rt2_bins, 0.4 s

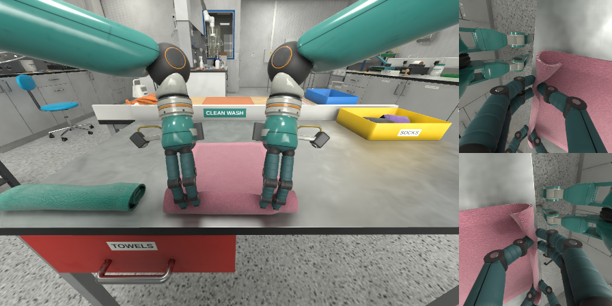R 412 -74 846, -43 12 -90, -90 4 43, 2, tips 0 -11 145, 12 8 148, -12 9 148. L 416 74 845, -43 -14 -89, 90 4 -44, 1, tips 0 10 145, 12 -8 149, -12 -7 148. Base. Head 0 30. Camera 199 0 1064, 87 0 -50, 0 -100 0

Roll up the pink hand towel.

0 138 128 125 131 176 122 255 128 128 128 128 128 128 128 128 128 139 128 124 126 176 134 255 128 128 128 128 128 128 128 128 128 128 128 128 128 128
